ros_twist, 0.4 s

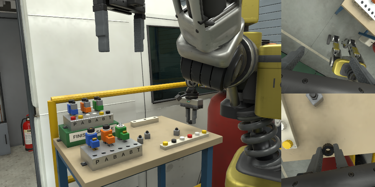R 325 -430 50, 1 0 -100, 95 -30 1, 26. L 225 257 412, 0 0 -100, 0 -100 0, 110. Base. Camera -66 637 391, 54 -82 -17, -84 -55 -2

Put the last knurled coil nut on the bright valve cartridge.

right_twist: {linear: {x: 0.103, y: 0.229, z: 0.192}, angular: {x: 0.00, y: 0.00, z: 1.41}}
right_gripper: {position: 0.000}
left_twist: {linear: {x: 0.000, y: 0.000, z: 0.000}, angular: {x: 0.00, y: 0.00, z: 0.00}}
left_gripper: {position: 0.110}
cmd_vel: {linear: {x: 0.000, y: 0.000}, angular: {z: 0.000}}
